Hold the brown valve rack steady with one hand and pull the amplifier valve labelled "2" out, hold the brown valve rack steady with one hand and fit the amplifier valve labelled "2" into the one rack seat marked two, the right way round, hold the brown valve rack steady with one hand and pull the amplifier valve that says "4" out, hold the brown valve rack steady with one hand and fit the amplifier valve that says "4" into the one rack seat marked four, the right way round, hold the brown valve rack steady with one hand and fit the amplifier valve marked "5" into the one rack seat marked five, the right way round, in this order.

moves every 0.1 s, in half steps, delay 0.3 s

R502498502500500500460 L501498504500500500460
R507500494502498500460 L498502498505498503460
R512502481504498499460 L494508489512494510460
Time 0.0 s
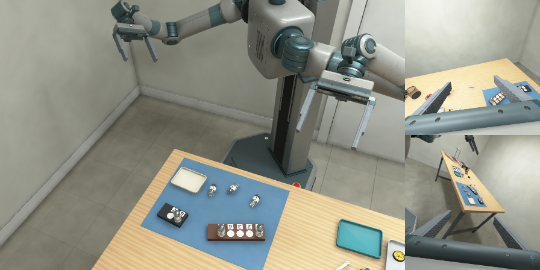C545 R429699564536539416424460448128e450726667 L569662406457547423413501549128e667678471

R522506460506496499500 L487516478520490516476
R530510442510494498500 L479524470527486523500
R538514430512492497460 L476526464533484528500
R543516425514492497500 L474528465535484529500
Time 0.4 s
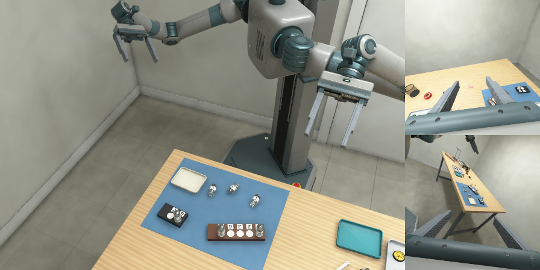C545 R430699561538541417425461447105e450725665 L568663405457550425412495547066e666678469

R545520423514492497500 L474530465537482529500
R545522423514492497500 L475530469537482529500
R545524423514492497500 L473532471537480527500
R543528423514492497500 L472534473536480525500
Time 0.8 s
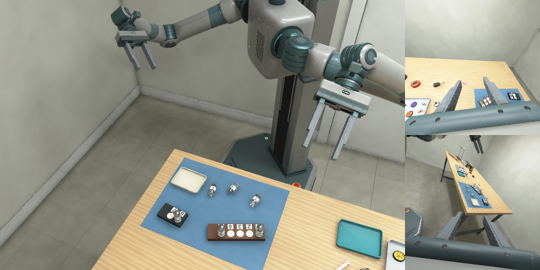C545 R438703547543547423427467440065e448723655 L563669398455558432411469533065e662678464

R543530423514492497500 L470536476536478525500
R543532423514492497500 L469536478538478522500e466506465
R541534426514492499500 L469538480538478522500
R541538427514492499500 L469538480538478522500
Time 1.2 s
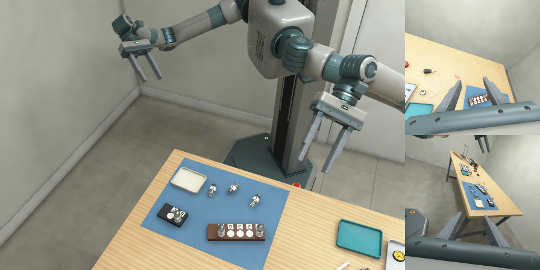C545 R444707535547551428429473434065e447722644 L559674393453564439413453517065e657678459

R540540428512492497500e512498422 L470542484537476521500
R540542428512492497500 L468542486537474521500
R540544428512494497500 L467546491537474519500
R540546430512494499500 L466548493539474518500
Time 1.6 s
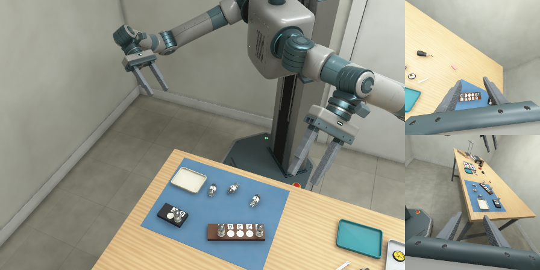C545 R450713522551556435433480429065e447720631 L553681389452571448420441494065e652679454

R540548430512494499500 L464548496538474516500
R538548432512494499500 L465548497538472516500
R536550433512494499500 L463550498538472514500
R537552435512494499500 L463552500537472512500
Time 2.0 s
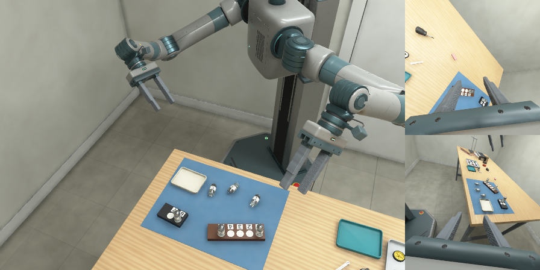C545 R457721510555560442435486425065e450719619 L548690387451576457429437468065e648678450

R537552435512494499500 L462554504537472512500
R537554435512494499500 L462556506537470510500e466506475
R533554437512494499500 L463556510537470510500
R532552442512494499500 L461558510537470508500
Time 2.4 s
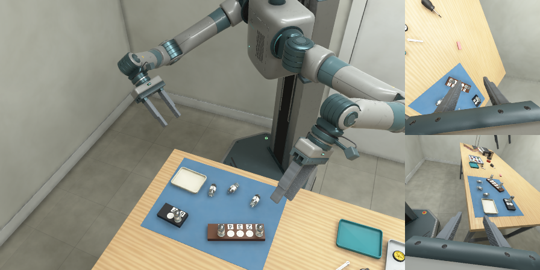C545 R463730498558563448439492422065e454718607 L541699387452581467441442444065e643678446

R529544453510496500500 L460558513539470508500
R523534464 L458560515538470506500
R514520479504498501500 L459562519538468506500
R508510490 L458564522538468504500
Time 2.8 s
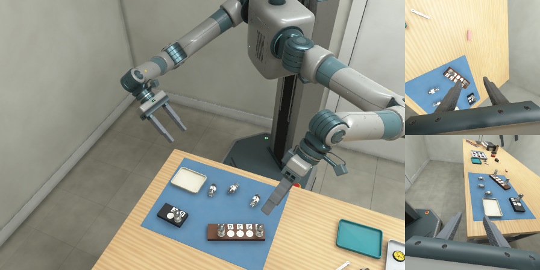C545 R468739488560566455442499419065e459715595 L534709388452585477455454423065e638678443

L458566523537468502500
L457568526537468502500
L457568528537468500500
L457568528535468501500
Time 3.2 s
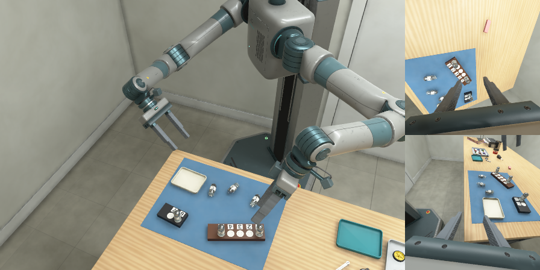C545 R470742485561567457442500418065e461714591 L527720391453588487472472408065e632678440

L460560525533470501500
L468550521527476500500
L479532515518484500500
hold
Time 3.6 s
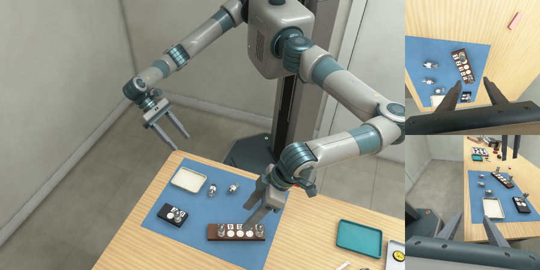C545 R470742485561567457442500418065e461714591 L520732395455589497490492401065e626677437

hold
hold
hold
hold
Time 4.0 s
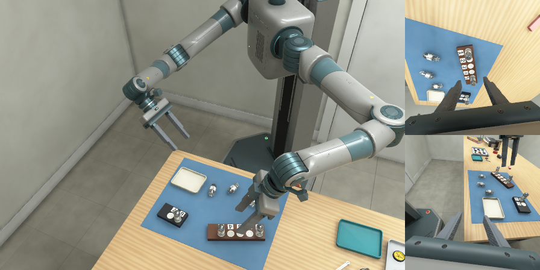C545 R470742485561567457442500418065e461714591 L517736396455589501497500400065e623677435

L501496504
R503494503 L501494506
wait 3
R501498504
hold
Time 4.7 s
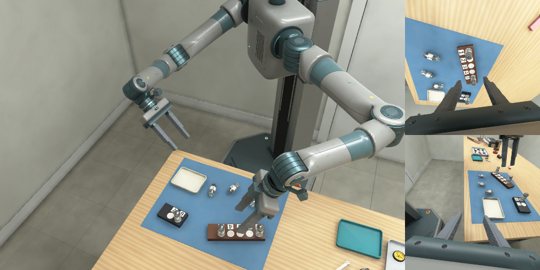C545 R470742485561567457442500418065e461714591 L517736397455589501497500400065e623677435

hold
L499516506
L496536509e493506495
L492564512e490510494
L488578513
L492580512
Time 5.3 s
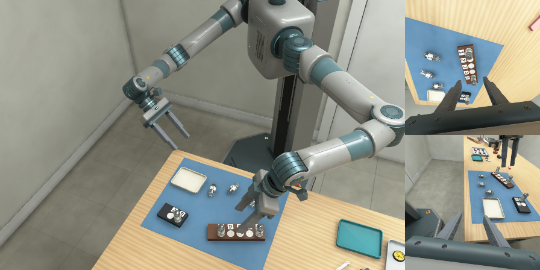C545 R470742485561567457442500418065e461714591 L516740397455589502497500400065e623678435

L496572509
L501556506
L501540504
L502522502
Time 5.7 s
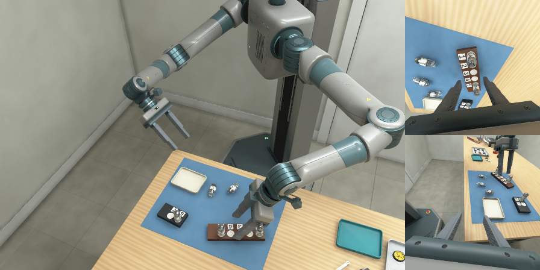C545 R470742485561567457442500418065e461714591 L515752399455589502497500400065e622679435

L500508502
hold
hold
L501498504500500500477
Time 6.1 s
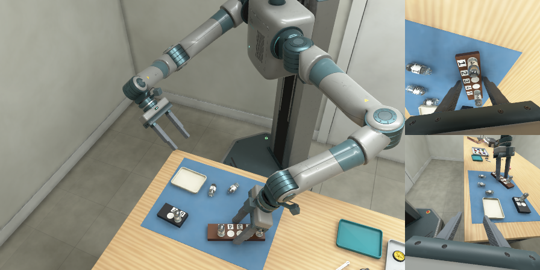C545 R470742485561567457442500418065e461714591 L515757399455589502497500400065e621679434

hold
hold
hold
hold
hold
